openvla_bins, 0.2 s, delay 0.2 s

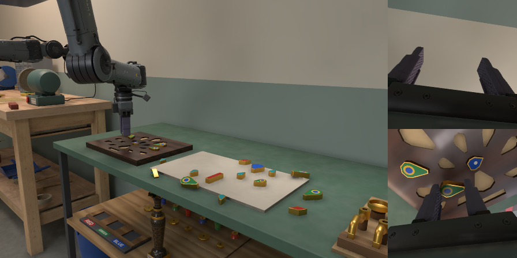R -267 10 1157, 0 98 21, 40 19 -90, 40. L -419 -310 1327, 69 2 73, -71 -20 68, 94. Base. Camera 323, 1 -98 -21

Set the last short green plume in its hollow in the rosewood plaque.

119 128 139 127 118 127 83 128 128 128 128 128 128 255 128 128 128
